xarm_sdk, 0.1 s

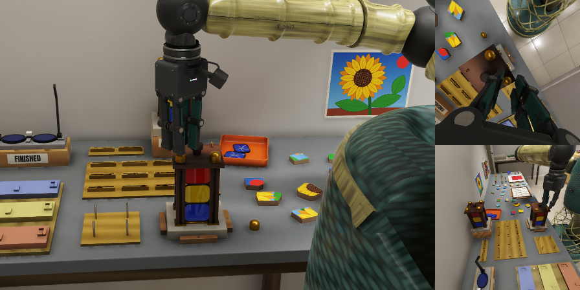R 525 260 997, -1 0 -100, -62 79 1, 25. Base. Camera -481 383 1426, 90 -17 -40, -17 -98 3
arm.set_servo_cartesian([524.5, 260.3, 997.3, 179.4, -0.3, -141.8])
arm.set_gripper_position(186)
base.move(0.0, 0.0, 0.0)

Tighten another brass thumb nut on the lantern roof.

arm.set_servo_cartesian([524.2, 260.4, 993.8, 179.6, 0.0, -118.5])
base.move(0.1, 0.1, 0.0)
